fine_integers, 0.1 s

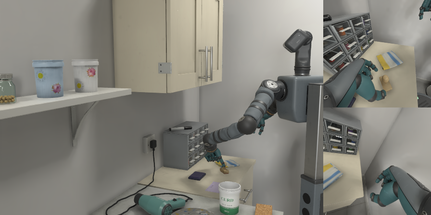R 379 26 173, -3 17 -98, 99 17 0, 20, tips 15 23 124, 15 71 126, 6 43 75, -10 40 66, -21 39 60. L 246 342 58, -3 -50 -86, -100 6 0, 40, tips 15 -10 124, 17 -86 126, 6 -44 75, -10 -40 66, -21 -39 59. Camera -1285 1165 621, 94 -30 -15, -31 -95 -1
37947,2576,17325,-19352,-22938,-1713,1957,1512,2280,12418,1494,7132,12559,633,4343,7459,-1017,4015,6632,-2143,3872,5991,24649,34158,5775,18601,-19753,4992,4015,1527,-995,12436,1724,-8642,12562,584,-4378,7457,-1003,-4041,6648,-2098,-3866,5945

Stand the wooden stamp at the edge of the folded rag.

37962,2577,17321,-19349,-22941,-1716,1951,1525,2261,12421,1469,7115,12476,627,4354,7481,-1019,4016,6638,-2114,3926,5918,24648,33118,3710,18745,-19747,5012,4292,1486,-714,12427,1506,-8631,12562,559,-4382,7394,-1010,-4051,6679,-2136,-3832,5945
